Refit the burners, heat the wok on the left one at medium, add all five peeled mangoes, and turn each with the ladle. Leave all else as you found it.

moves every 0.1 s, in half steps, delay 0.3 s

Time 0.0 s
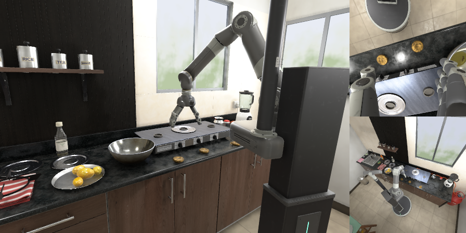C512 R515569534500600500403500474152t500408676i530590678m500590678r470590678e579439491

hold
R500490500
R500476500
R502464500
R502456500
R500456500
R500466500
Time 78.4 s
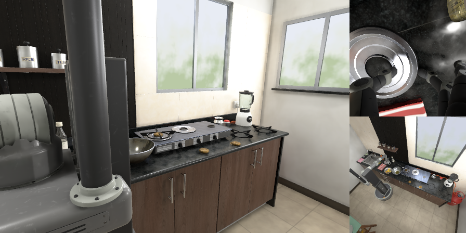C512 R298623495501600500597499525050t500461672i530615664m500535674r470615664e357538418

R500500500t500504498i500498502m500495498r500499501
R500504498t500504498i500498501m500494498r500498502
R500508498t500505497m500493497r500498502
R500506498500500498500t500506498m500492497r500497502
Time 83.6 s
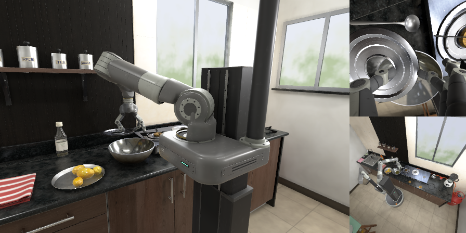C512 R427584544500600500597500525050t500460668i530595676m500534669r470595676e435491449

B456500500
B462500501
B468500501
B474500500
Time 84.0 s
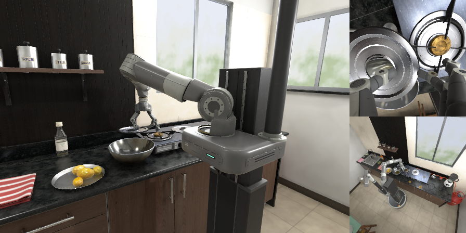C512 R447584558500600500597500525050t500460668i530595676m500534669r470595676e455491462

B481500500
B488500500
B494500500
B496500500
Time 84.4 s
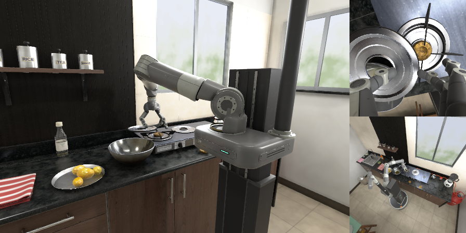C512 R458584565500600500597500525050t500460668i530595676m500534669r470595676e467491470

B493500499
B486500499
B479500500
B473500500
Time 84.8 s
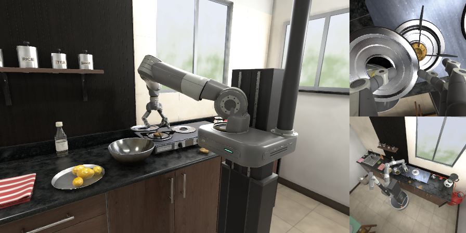C512 R462584568500600500597500525050t500460668i530595676m500534669r470595676e470491472

B467500500
B461500500
B456500499
B451500499
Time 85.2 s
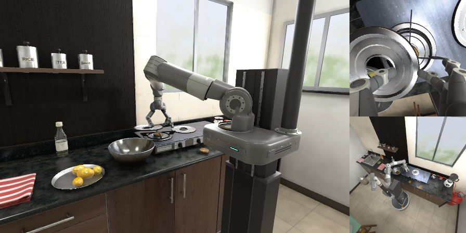C512 R470584573500600500597500525050t500460668i530595676m500534669r470595676e478491477

B446500499
B441500499
B438500499
B436500499
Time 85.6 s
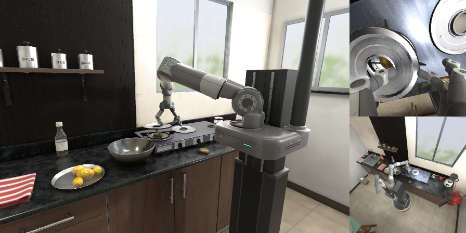C512 R486584584501600500597500525050t500460668i530595676m500534669r470595676e494491488

B433500499
B431500499
B429500499
B429500499
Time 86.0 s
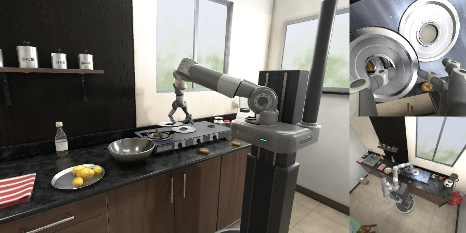C512 R509584599500600500597500525050t500460668i530595676m500534669r470595676e516491504

B429500499
B431500499
B432500499
B433500499
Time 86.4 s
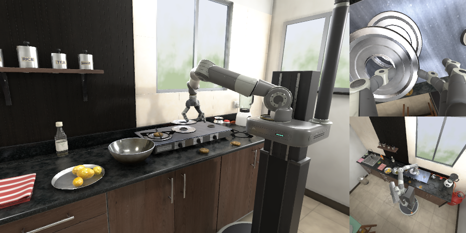C512 R536584617500600500597500524050t500460668i530595676m500534669r470595676e543491522

B436500499
B440500499
B443500499
B447500499
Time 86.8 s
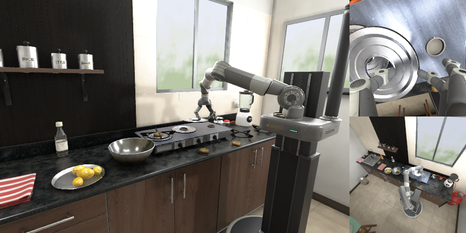C512 R562584635500600500597500524050t500460668i530595676m500534669r470595676e568491539

B452500499
B458500500
B463500500
B469500500
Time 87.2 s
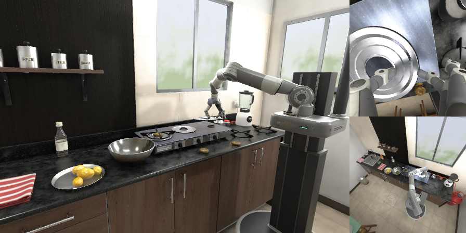C512 R583584649500600500597500524050t500460668i530595676m500534669r470595676e590491554

B475500499
B482500499
B488500500
hold
